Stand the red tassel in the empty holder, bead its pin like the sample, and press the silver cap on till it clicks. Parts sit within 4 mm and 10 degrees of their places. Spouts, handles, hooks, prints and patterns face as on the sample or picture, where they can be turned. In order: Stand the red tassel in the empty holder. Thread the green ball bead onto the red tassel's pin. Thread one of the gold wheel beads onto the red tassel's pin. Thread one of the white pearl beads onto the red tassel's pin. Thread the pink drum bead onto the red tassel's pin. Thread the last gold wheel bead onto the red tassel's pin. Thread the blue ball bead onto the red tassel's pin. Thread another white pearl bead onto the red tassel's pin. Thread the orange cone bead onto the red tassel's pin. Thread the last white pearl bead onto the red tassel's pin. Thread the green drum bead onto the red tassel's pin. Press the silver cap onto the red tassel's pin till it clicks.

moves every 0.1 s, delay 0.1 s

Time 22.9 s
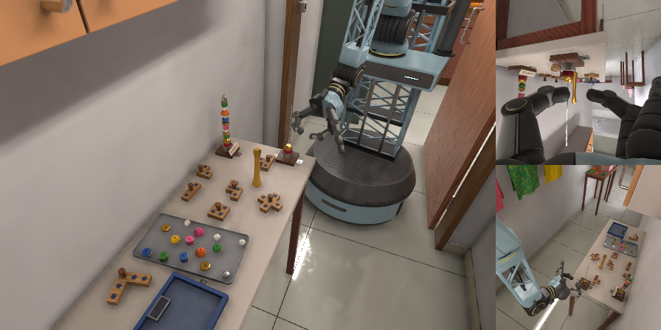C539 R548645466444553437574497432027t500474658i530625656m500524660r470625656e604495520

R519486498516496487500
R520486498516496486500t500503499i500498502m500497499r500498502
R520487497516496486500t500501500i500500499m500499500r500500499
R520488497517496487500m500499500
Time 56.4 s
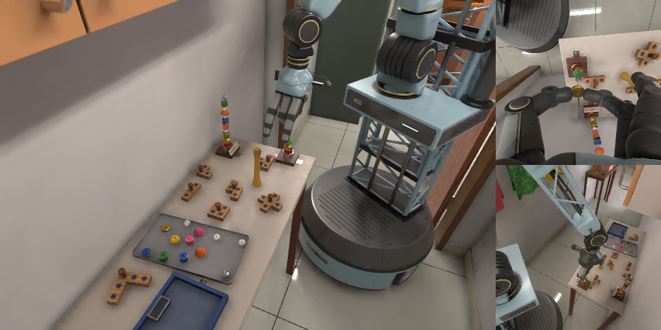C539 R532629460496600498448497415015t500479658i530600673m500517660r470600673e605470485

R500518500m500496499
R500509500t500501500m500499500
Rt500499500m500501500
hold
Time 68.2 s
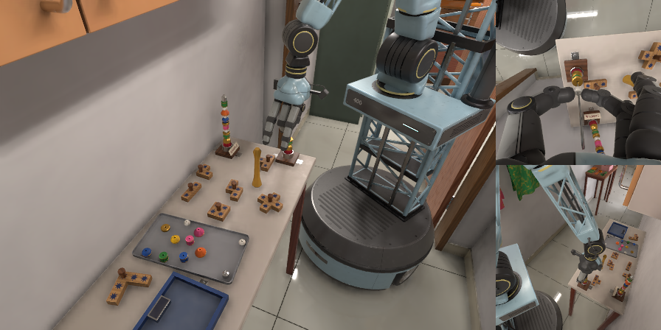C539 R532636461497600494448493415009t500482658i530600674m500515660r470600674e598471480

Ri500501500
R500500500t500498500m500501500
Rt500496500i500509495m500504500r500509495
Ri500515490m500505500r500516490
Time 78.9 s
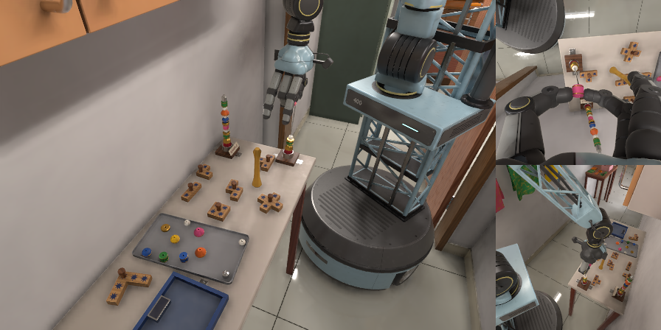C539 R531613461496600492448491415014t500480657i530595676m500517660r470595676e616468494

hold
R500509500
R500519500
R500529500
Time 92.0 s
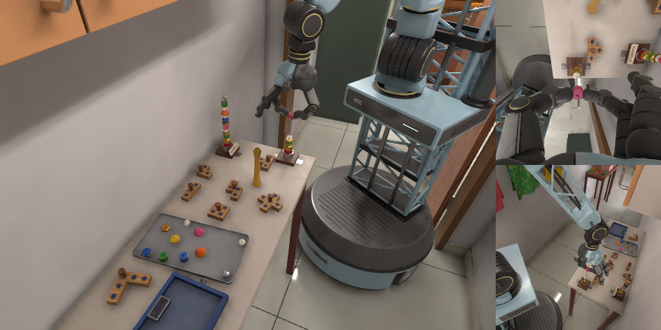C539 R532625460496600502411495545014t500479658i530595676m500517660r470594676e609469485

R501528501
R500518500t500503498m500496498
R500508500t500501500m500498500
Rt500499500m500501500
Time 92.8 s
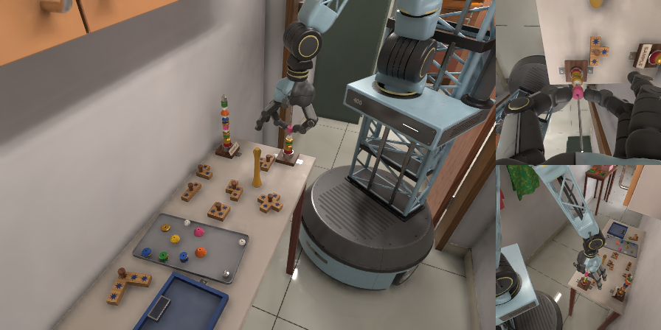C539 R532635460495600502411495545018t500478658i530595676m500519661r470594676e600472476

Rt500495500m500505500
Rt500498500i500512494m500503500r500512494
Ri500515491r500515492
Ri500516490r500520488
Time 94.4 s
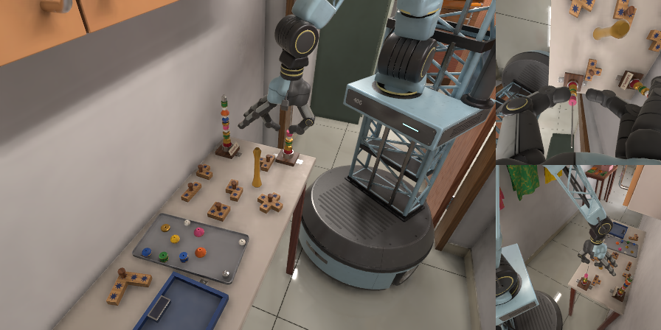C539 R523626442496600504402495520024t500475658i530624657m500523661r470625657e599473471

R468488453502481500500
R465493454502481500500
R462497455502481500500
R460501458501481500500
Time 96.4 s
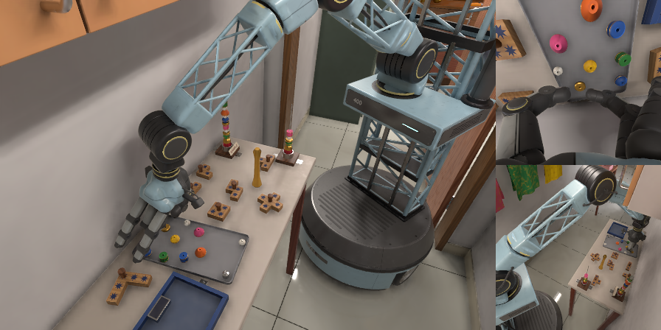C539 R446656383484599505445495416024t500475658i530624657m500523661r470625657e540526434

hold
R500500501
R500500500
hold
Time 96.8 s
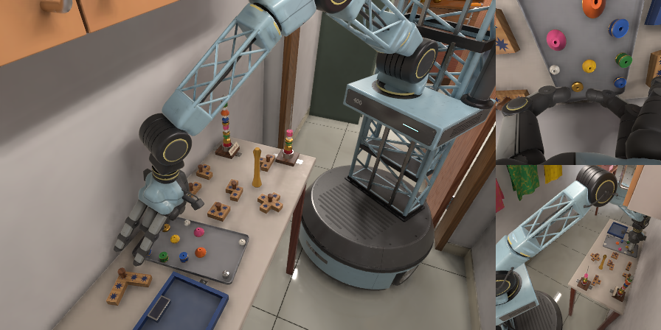C539 R445657383482598504449494415024t500475658i530624657m500523661r470625657e539527434

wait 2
R496503502500501499500
R493507503499501498500
R493511503
R496512502500500499500
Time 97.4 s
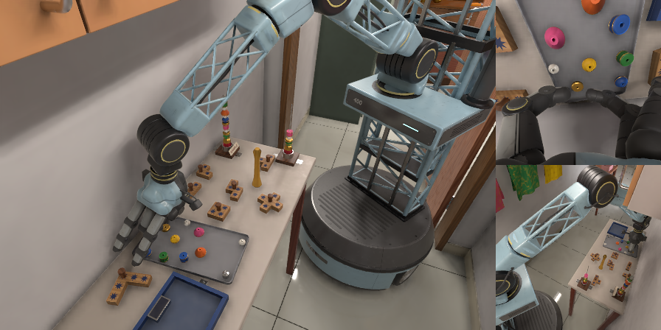C539 R444659383483599504448494415024t500475658i530624657m500523661r470625657e537529435

R499511500500500499500
R499509500
R500504500
hold
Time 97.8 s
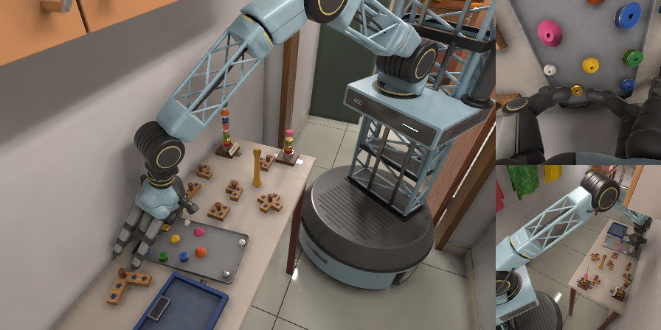C539 R442663384485599503447495415024t500475658i530624657m500523661r470625657e535532435

hold
R500502500
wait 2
R500501500500500500500
R500501500501500500500t500503500m500496499
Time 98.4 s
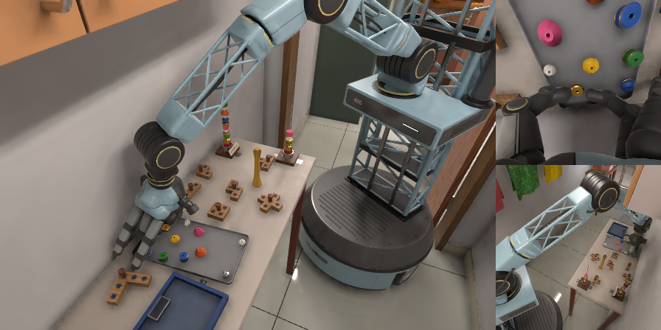C539 R443663384485599504447495415024t500475658i530624657m500523661r470625657e535533435

Rt500505500m500494499
R500500500500500500500
Rt500504500m500495500
Rt500499500m500499500
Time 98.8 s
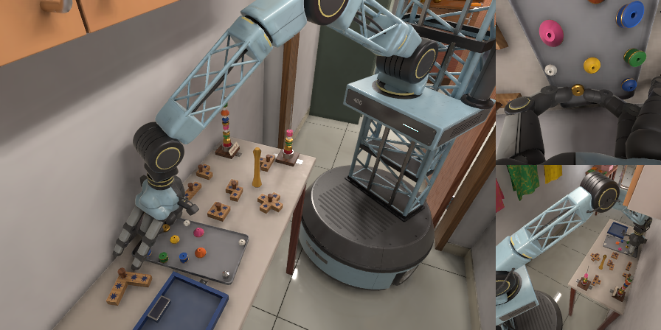C539 R442663384485599504447496415017t500478658i530624657m500518660r470625657e535533434

Rt500500499i500497502m500496498r500497503
Rt500501498i500493506m500495497r500493506
Rt500503499i500492506m500495498r500493506
Ri500492506r500492506
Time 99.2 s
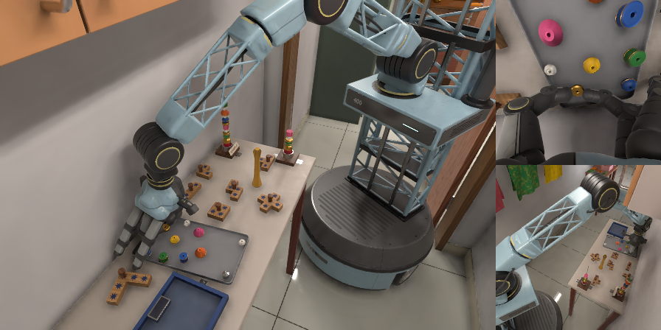C539 R442663384485599504447496415016t500478658i530620661m500517660r470621661e535533434

Ri500492506r500492506
Ri500492505r500492506
Ri500492505r500492505
Ri500492505r500493505
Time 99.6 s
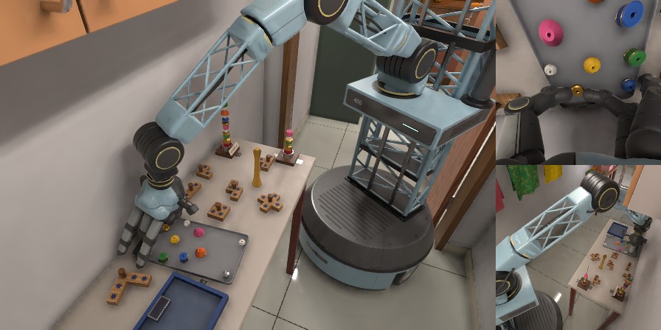C539 R442663384485599504447496415016t500478658i530610668m500517660r470611668e535533434

R500499500i500493504r500494504
R501493500500500501500i500493504r500495503
R503484500501499502500i500493504r500498501
R510475503501499503500
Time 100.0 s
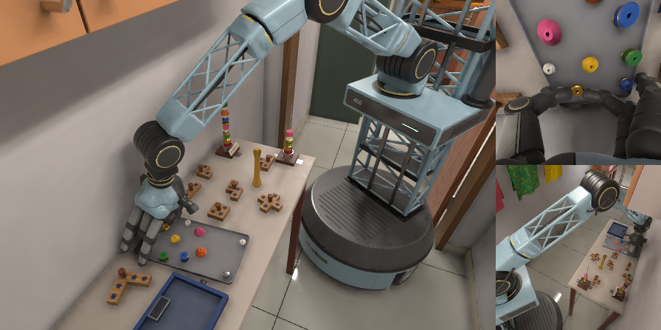C539 R443661384484599504447495415016t500478658i530603672m500517660r470604672e535532435

R518470508r500499500
R529470518501500501500
R537471526r500498501
R543473531t500503498r500497501
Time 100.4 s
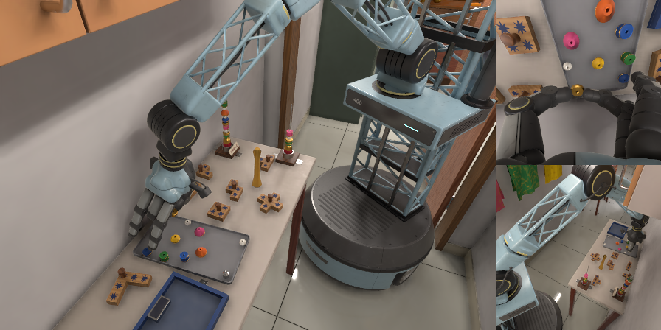C539 R453649390481598505448494415016t500478658i530600674m500517660r470602673e546515439

R543473533500501499500
R543475534
R542476535501501498500
R542477536501501498500
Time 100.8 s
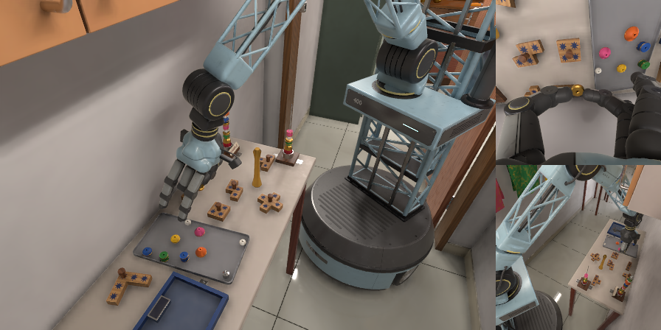C539 R470639403481598505448494415016t500478658i530600674m500517660r470600674e560498448

R541477536501502498500
R541477537
R541477537
R541478538501501498500
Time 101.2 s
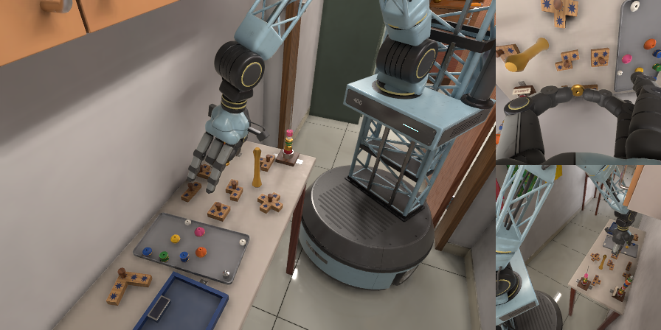C539 R487630418482598505446495416016t500478658i530600674m500517660r470600674e574485459

R541478538501502498500
R540479538
R540479538
R540479539500502498500
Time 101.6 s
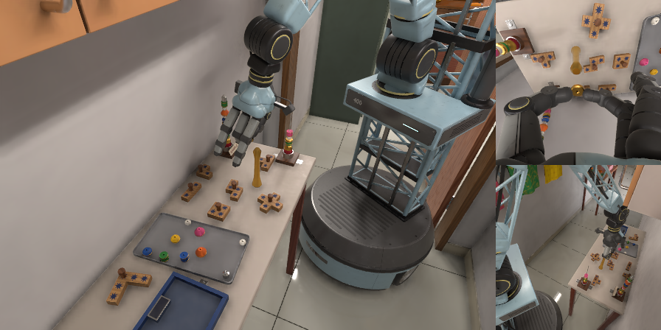C539 R501622432483598506445496417016t500478658i530600674m500517660r470600674e585477469

R539479540
R539479540501502498500
R538480539501502498500
R534483535
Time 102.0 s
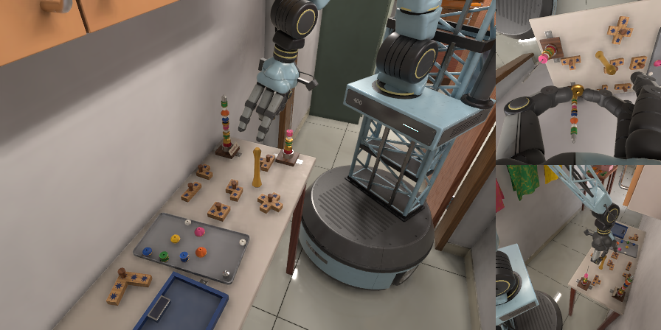C539 R517614448484599506443496418016t500478658i530600674m500517660r470600674e603470482

R528486531501502498500
R521490523
R515493516
R509497510501501499500
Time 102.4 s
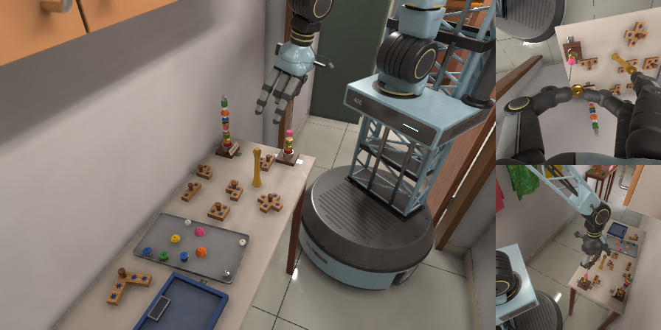C539 R528609459486599507442497419016t500478658i530600674m500517660r470600674e618467493

R504499506
hold
R501500501
hold
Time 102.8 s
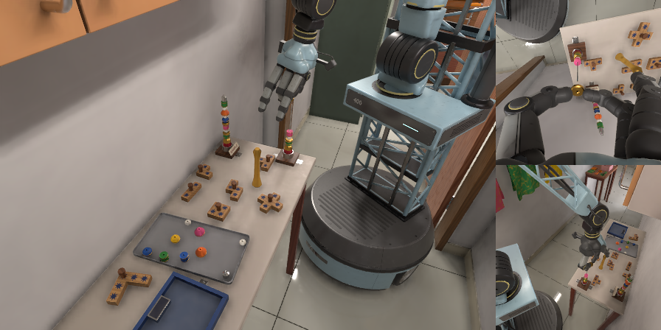C539 R530608461487599507441498419016t500478658i530600674m500517660r470600674e621467495

hold
hold
R503502498
R506503497
R507504496
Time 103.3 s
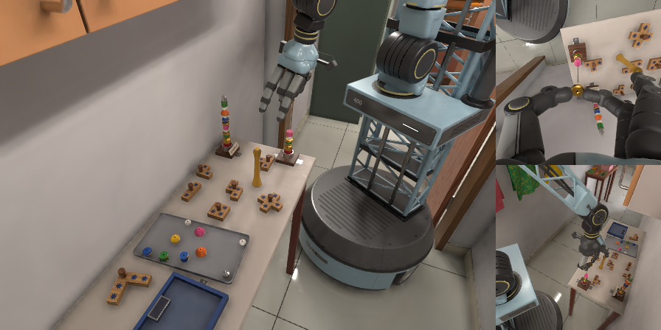C539 R531609461487599508441498419016t500478658i530600674m500517660r470600674e621467495

R505505497
R501505498
R498505500
R497504502499500500500
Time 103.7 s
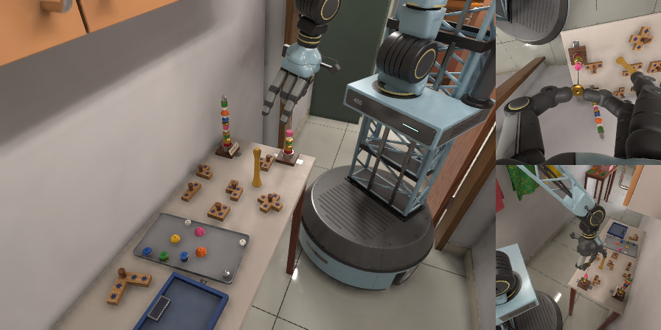C539 R532611460487599508441498419016t500478658i530600674m500517660r470600674e620467495

R498504502
R499504501
R500505500
hold
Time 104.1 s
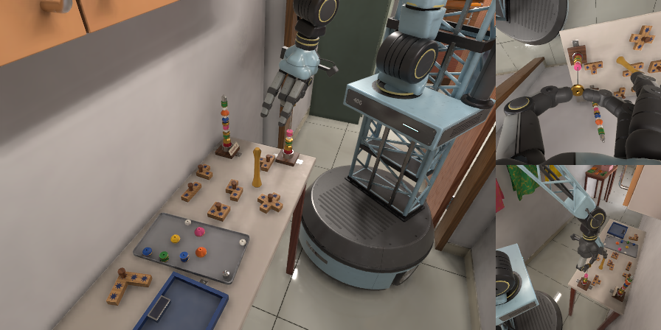C539 R531613460487599507441498419016t500478658i530600674m500517660r470600674e618467493

hold
hold
R500508500
R500517500
R501527500
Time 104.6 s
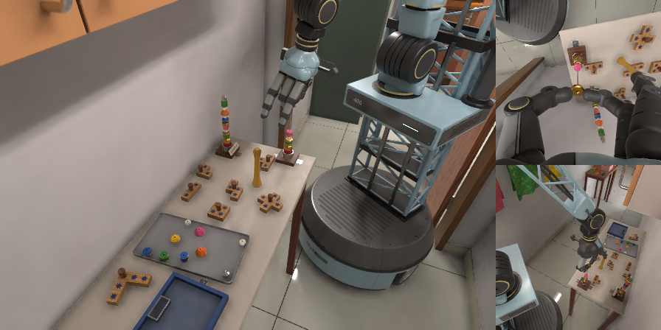C539 R532615460487599507441498419016t500478658i530600674m500517660r470600674e616468492

R501532500
R500535500
R500534500
R500526500
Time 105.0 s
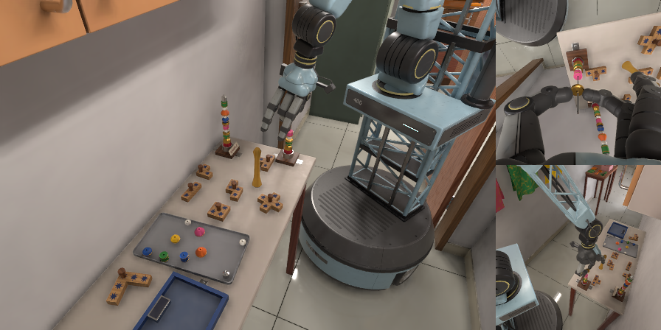C539 R532626460487599507441498419015t500478658i530600674m500517660r470600674e608469487

R501517500t500503499
Rt500501500m500499500
Rt500499500m500501500
R500500500
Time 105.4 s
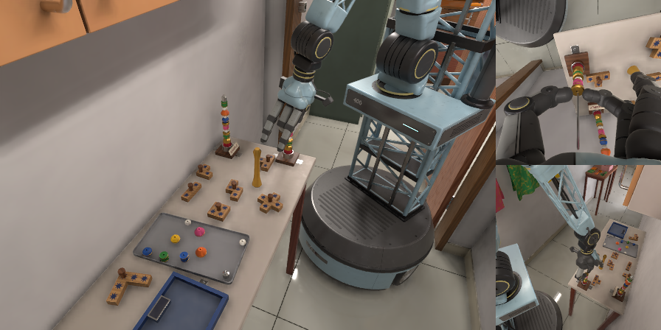C539 R532634460487599507441498419015t500478658i530600674m500517660r470600674e601470482

Rt500498500m500502500
Rt500496500i500509495m500505500r500509495
Rt500497500i500514491m500505500r500514492
Ri500518488r500515491
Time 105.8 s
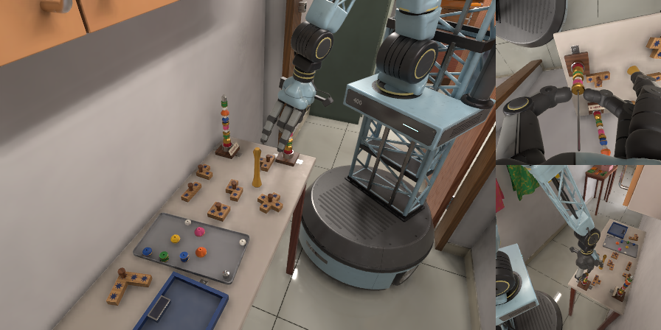C539 R532634460487599507441498419021t500476658i530604671m500520660r470604671e601470482

Ri500513491r500513491
Ri500509493r500511492
Ri500506495r500508493
Ri500505496
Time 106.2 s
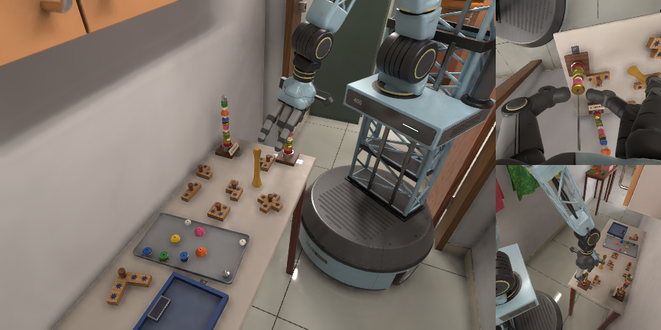C539 R532634460487599507441498419025t500475658i530619661m500523660r470620661e601470482

Rr500501498
Rr500503497
Rr500503497
Rr500503497
R498495501r500503497
R494487503r500503497
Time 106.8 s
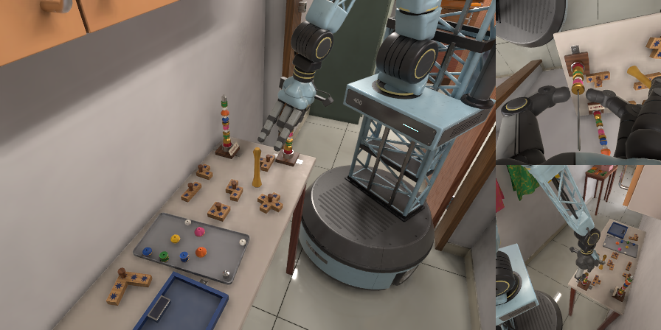C539 R532634460487599507441498419025t500474658i530625657m500523660r470618663e601470482

R485478500500498501500r500503497
R472474491499495501500r500504496
R462479479499494502500
R458491468499494502500r500506495
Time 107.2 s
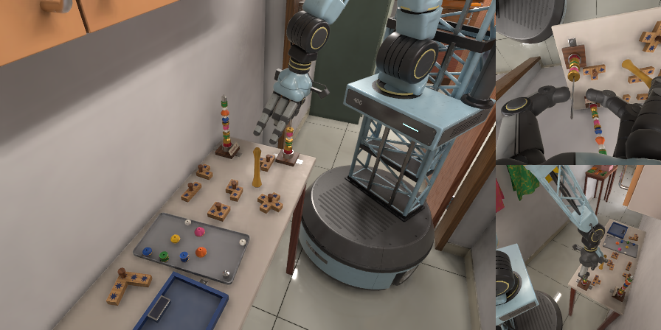C539 R526627459486599506444497417025t500474658i530625657m500523660r470615665e604470485

R458503461499494502500t500501500m500499500r500509492
R458509458499495501500t500503499i500497503m500496498r500507494
R459512458499496502500t500502500i500500499m500498500r500507494
R460513458499496502500i500499500m500498499
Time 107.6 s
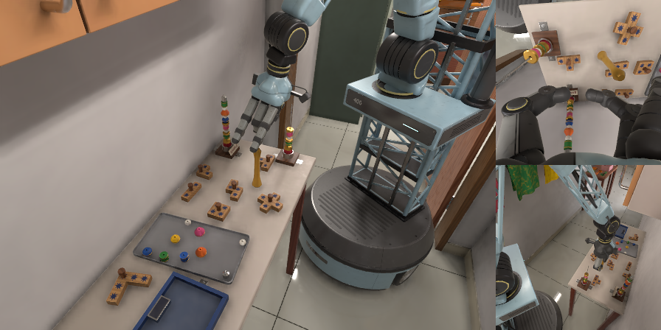C539 R509626445484599504450495413023t500475658i530624657m500522660r470619662e592473477

R461513458498496502500i500501499m500501500
R461513458498496502500i500503497m500501500e468520472
R461514458498497502500i500503497
R462514457499497502500i500505496r500501499
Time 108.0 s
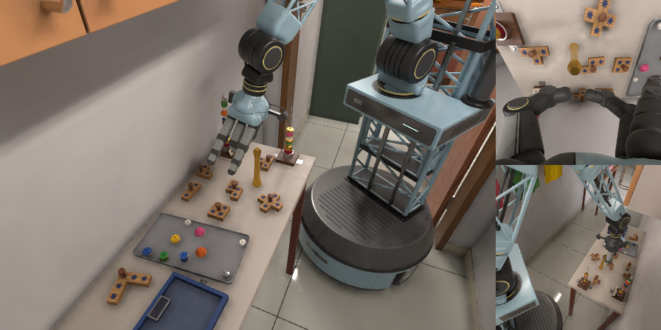C539 R493631428482598502455493411021t500476658i530621661m500521659r470624658e578481466

R461514458499497502500
R461514458499497502500i500505496
R461515457499497502500i500504497
R461515457498497501500i500502498r500502498
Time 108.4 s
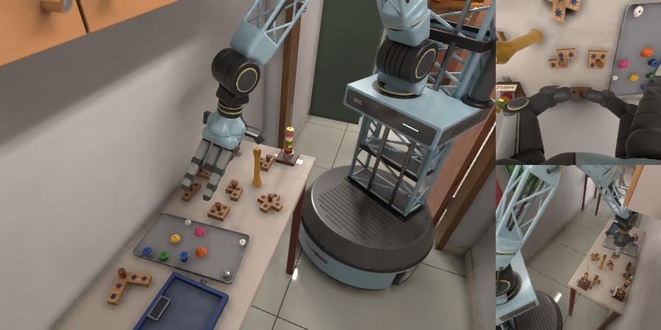C539 R476637409481598500459492409021t500476658i530624658m500521660r470623658e562494452

R461515457498497501500
R461515458499497502500
R461515457499497502500i500502498
R462515457499497502500
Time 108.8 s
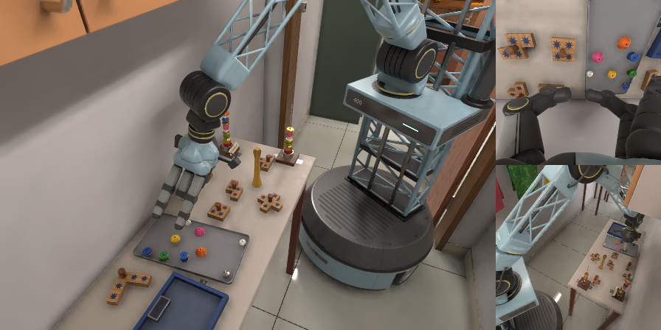C539 R460643391480598498463491408021t500476658i530623659m500521660r470623659e550508443

R461516459498497502500
R461517458498497502500
R462517460498497501500
R465518464499498501500
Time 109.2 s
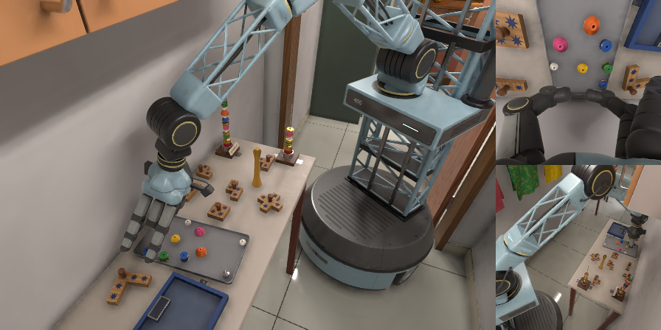C539 R447649376479598497466489407021t500476658i530623659m500521660r470623659e542522437

R473517472499498502500
R483514481
R491508490
hold
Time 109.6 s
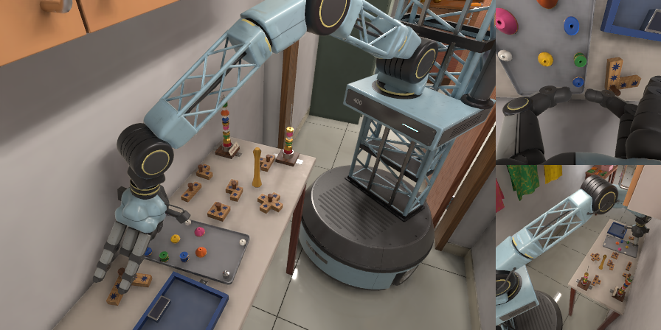C539 R435656364479598495469489406022t500476658i530623659m500521660r470623659e534540430

R499501499
hold
hold
hold
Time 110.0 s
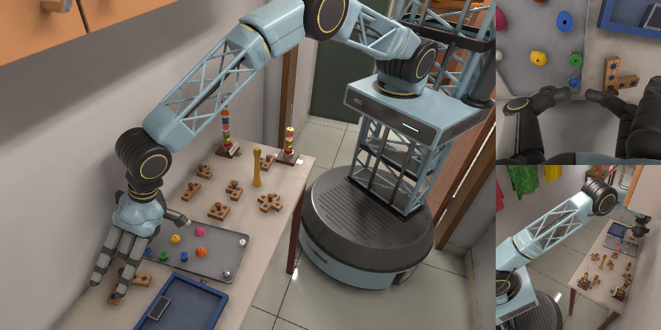C539 R435657363478597495469488406022t500476658i530623659m500521660r470623659e534540430

hold
R502505502
R503511503
R502514503
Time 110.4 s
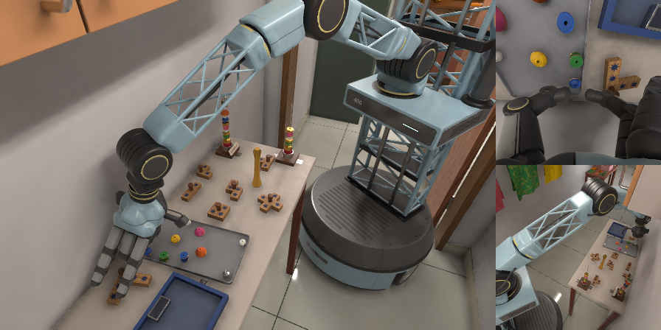C539 R435658364478597495469488406022t500476658i530623659m500521660r470623659e534540430

R501513501
hold
R500502500
R500499500
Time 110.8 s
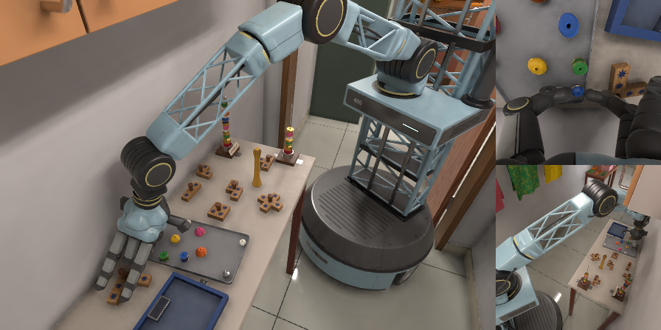C539 R435662364478597495469488406022t500476658i530623659m500521660r470623659e533542429

Rt500504500i500502498m500497501r500502498
Rt500505500m500496501
Rt500505500m500495500
Rt500504500m500495500
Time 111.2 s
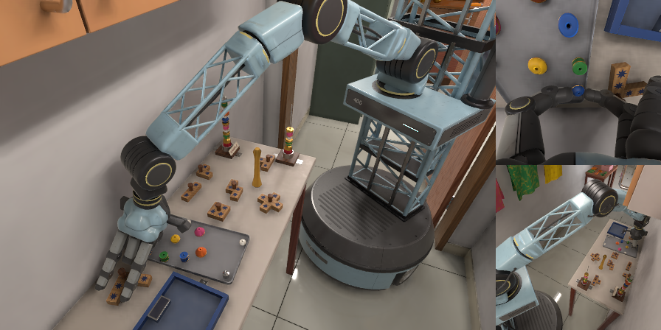C539 R435662364478597495469488406015t500480658i530622659m500518660r470622659e533542429

Rt500499499m500499499
Rt500501498i500501499m500496497r500501499
Rt500502498i500497502m500493496r500497502
Rt500503498i500493506r500493506
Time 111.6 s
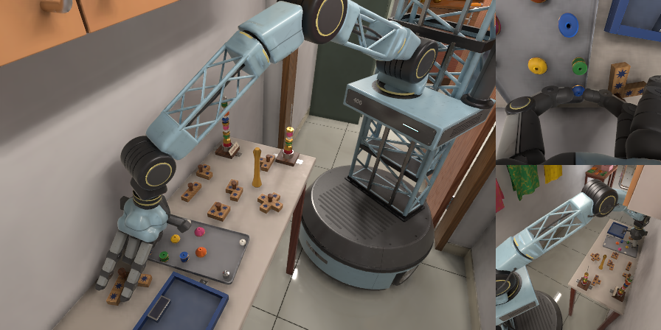C539 R435662364478597495469488406014t500480658i530620661m500517660r470620661e533541429

Rt500504498i500492506r500492506
Ri500494504r500494504
Ri500495503r500495503
Ri500493504r500494504
Ri500492505r500492505
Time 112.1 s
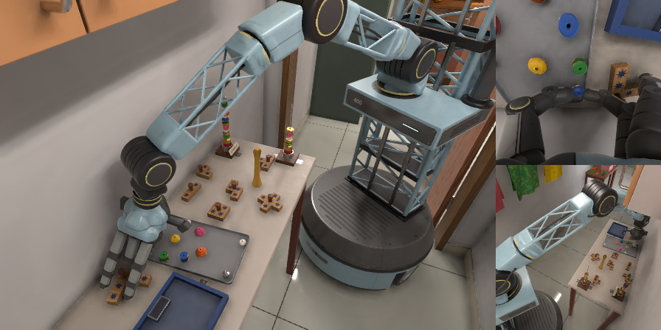C539 R435662364478597495469488406014t500480658i530608669m500517660r470609669e533541429

R500499500i500492505
R500492500
R500484500
R502476502r500498501
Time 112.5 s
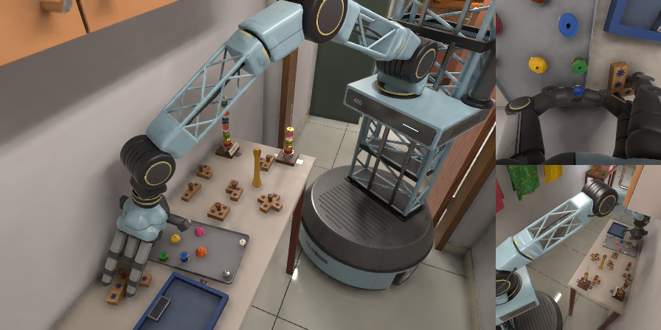C539 R435660364478597495469488406014t500480658i530601674m500517660r470603673e533541430

R506474506500501499500
R518474517500506499500
R530476528500511500500
R539478536500514500500r500498501
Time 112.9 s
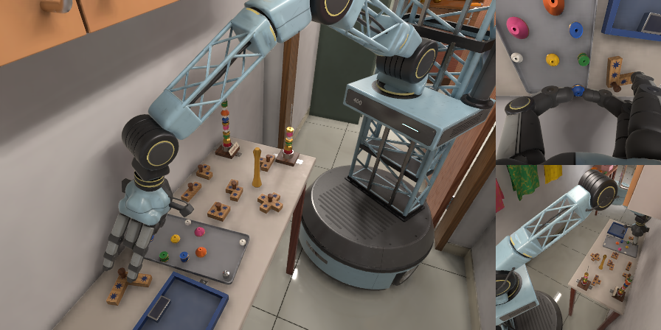C539 R442649370478597496462488408014t500480658i530601674m500517660r470601674e540527433

R541479538500514500500
R541481539500513499500
R541481539501513499500
R540482539501513499500
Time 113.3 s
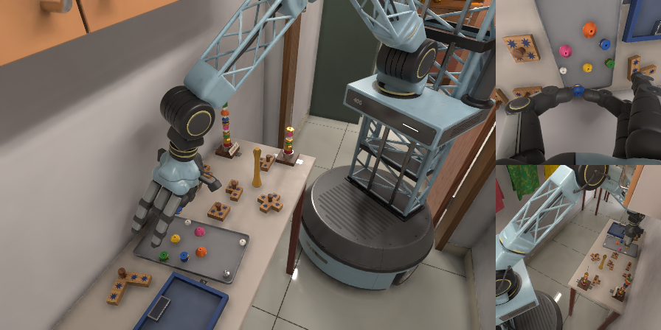C539 R458641386477597499446487417014t500480658i530600674m500517660r470600675e554508439

R540482539501512499500
R540481539501512499500
R540481539501512499500
R540481539501512499500
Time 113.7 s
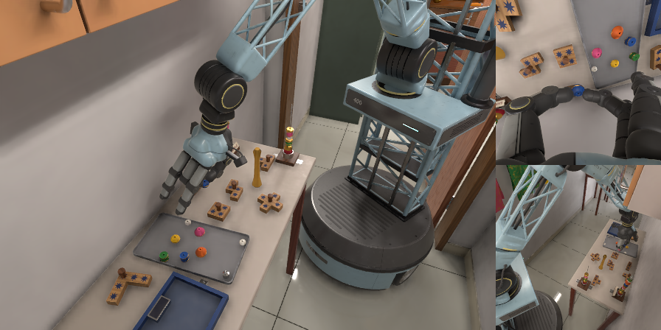C539 R472635400477597503434487426014t500480658i530600674m500517660r470600675e564497444

R539481540501511499500
R539481540501511499500
R539481539501511499500
R539481539501511499500
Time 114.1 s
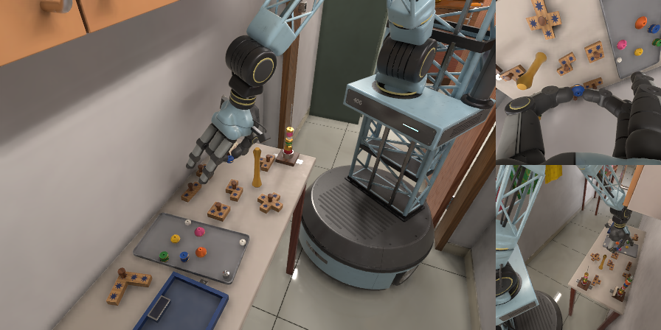C539 R488627416478597506424487437014t500480658i530600674m500517660r470600675e578485452

R539481539501510499500
R539481540501510499500
R539481540501510499500
R538481540501510499500
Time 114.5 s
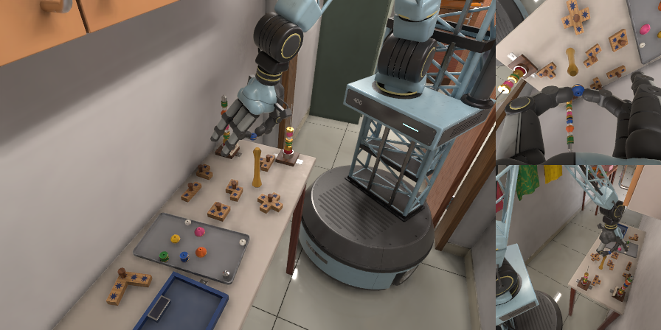C539 R504620431479597509415487448014t500480658i530600674m500517660r470599675e593476464

R538481540501509499500
R538481540501508499500
R537481540501506499500
R533483536
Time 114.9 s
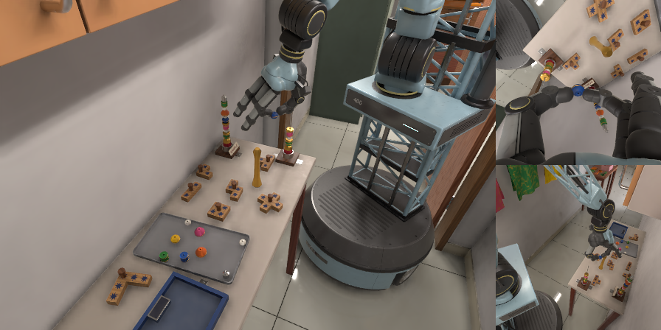C539 R519612448481597511410487459014t500480658i530600674m500517660r470599675e607470480

R528486530
R520491522
R514494516
R508498510
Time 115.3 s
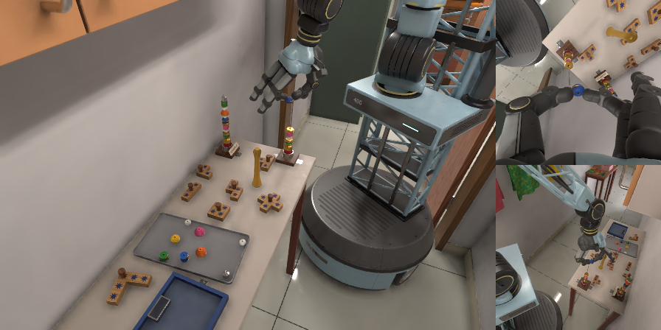C539 R529607459481597512409487460014t500480658i530600674m500517660r470599675e620467495

R505500506
R502500503
hold
hold
